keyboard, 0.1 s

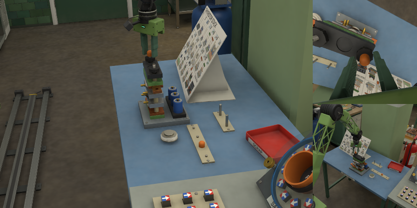R -51 574 1481, 0 100 0, -73 0 68, 36. Base. Camera 793, -2 46 89, 100 5 0

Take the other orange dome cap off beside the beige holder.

> x36
